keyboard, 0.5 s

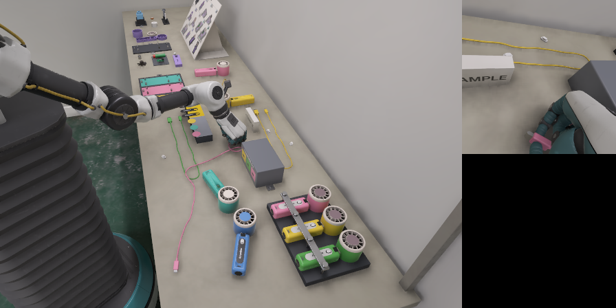R 17 728 903, -12 97 22, 90 20 -39, 1, tips 18 33 108, 19 52 109, 6 45 63, -10 43 56, -22 42 51. Base. Camera 729, 1 66 75, 100 -1 0

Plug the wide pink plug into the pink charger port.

> d4 s2 k2 l4 z21 thumb -1 -20 3 index -3 28 3 middle 0 1 5 ring 1 -3 3 little 0 -3 3
